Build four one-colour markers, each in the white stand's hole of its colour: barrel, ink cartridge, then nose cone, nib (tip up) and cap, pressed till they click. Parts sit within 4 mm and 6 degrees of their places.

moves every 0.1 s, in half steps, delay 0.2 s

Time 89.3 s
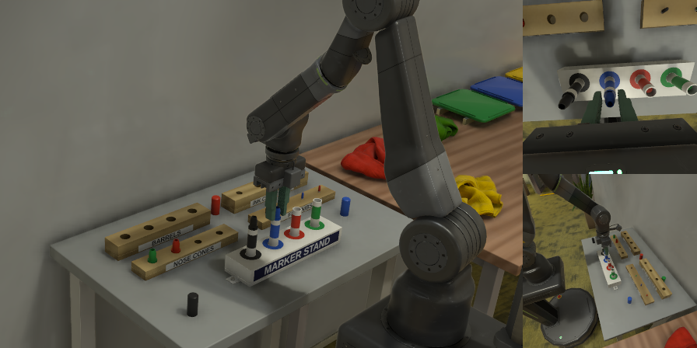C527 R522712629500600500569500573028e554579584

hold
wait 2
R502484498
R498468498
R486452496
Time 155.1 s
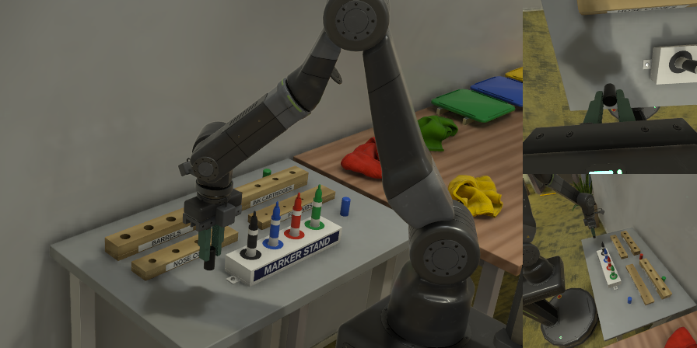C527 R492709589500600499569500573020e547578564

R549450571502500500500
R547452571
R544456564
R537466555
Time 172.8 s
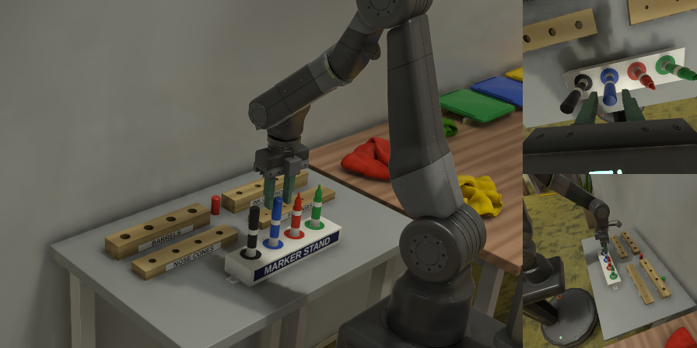C527 R522703629500600500579500561038e560576579

R460490557
R448524572500496500500
R444542577500494500500
R446544578500492500500
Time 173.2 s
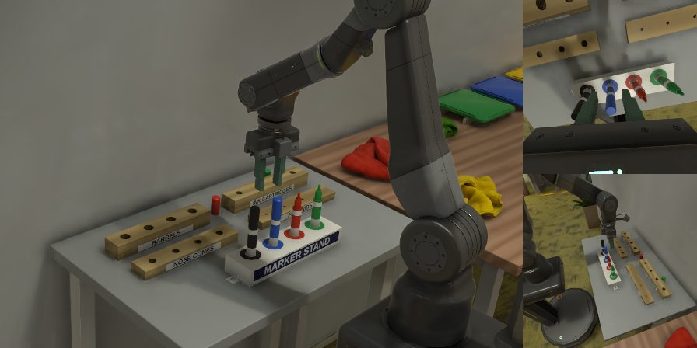C527 R516699639500600500579500561038e558577582

R448544576500492500500
R448546574502492502500
R448546574502492502500
R448544574500492500500
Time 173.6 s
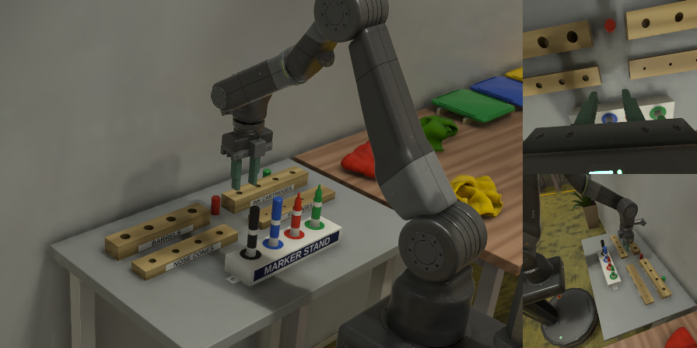C527 R502711658500600500575500566038e542592600

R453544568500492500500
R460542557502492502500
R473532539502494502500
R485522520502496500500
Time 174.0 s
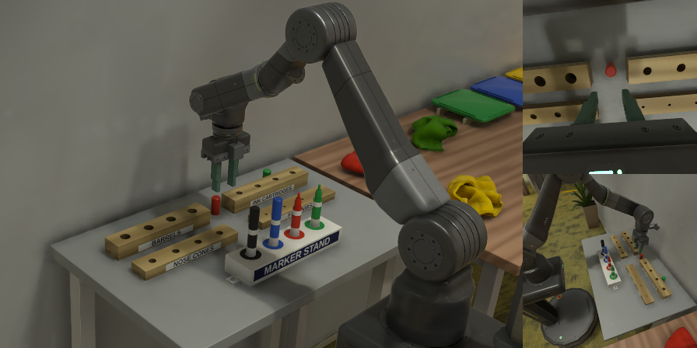C527 R492720672501600499571500570038e534604610

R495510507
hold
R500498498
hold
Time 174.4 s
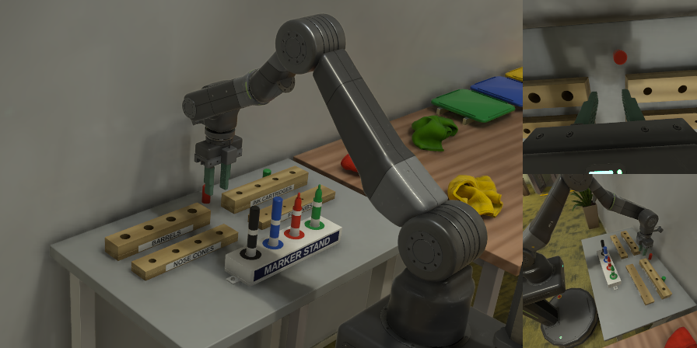C527 R489724677500600500569500572038e530611614

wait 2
R496498512502500502500
R490498527503500504500
R482498542505500507500
R477498551507500507500
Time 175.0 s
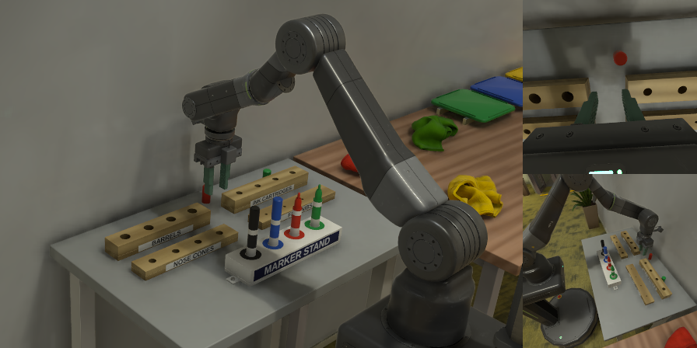C527 R488724679499600501569500572038e530612616

R482498544507500507500
R488498531
R494498513502500502500
R500498502502500502500
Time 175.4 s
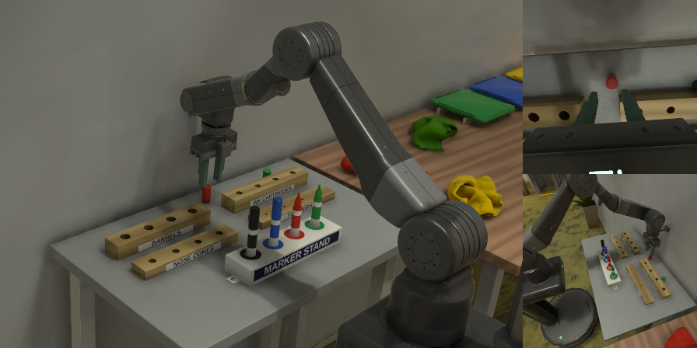C527 R484724688495600505569500572038e529616619

R502498498
hold
R500500500
R500510498
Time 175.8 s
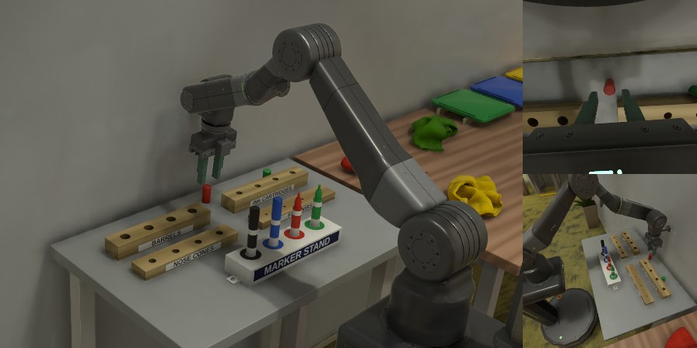C527 R483724690493600506569500572038e529617620

R500520498
R500528498
R500532498
R502526498
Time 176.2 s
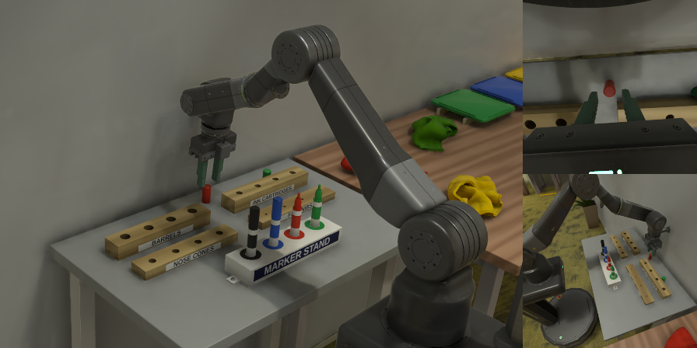C527 R483727690493600506569500572038e529618620

R502516498
hold
hold
R500498498500500500471
